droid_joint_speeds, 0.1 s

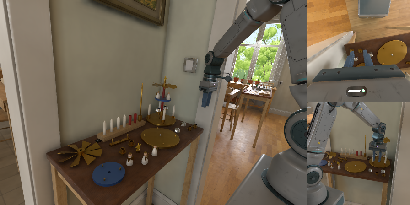R joints 27 20 -1 110 1 51 -34, 461 -219 172, -1 0 -100, -8 100 0, 28. Torso joints 536. Base. Camera 103 500 369, 69 -67 -27, -67 -73 9

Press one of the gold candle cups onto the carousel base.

[-0.11, 0.63, 0.05, -0.18, -0.03, -0.42, 0.02, 0.75, 0.000, 0.000, 0.000, 0.00]
